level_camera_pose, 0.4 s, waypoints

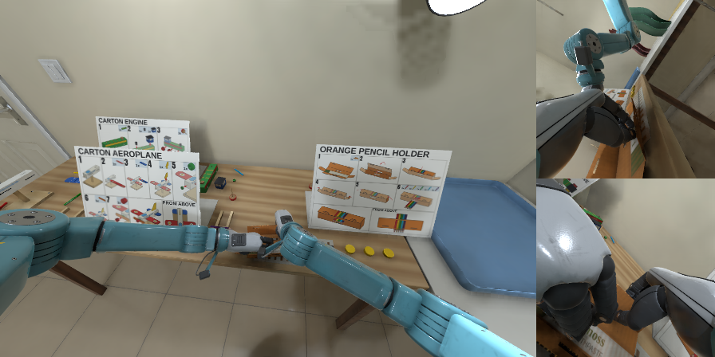R 42 545 349, -2 97 22, -7 -23 97, 7, tips 15 33 124, 21 54 126, 4 55 125. L -11 549 284, 48 83 27, -87 48 7, 1, tips 15 -39 124, 21 -55 125, 4 -56 125. Base. Head 3 41. Camera 569, 0 66 75, 100 0 0
R511636337498597522493477597007t500500500i500500500m500500500 L497637321548583527413548507001t500500500i500500500m500500500 B500500500 E500500

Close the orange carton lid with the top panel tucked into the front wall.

R511636337498597523494477597002t500504498i500498498m500499500 L497639321548583529412547509014t503512503
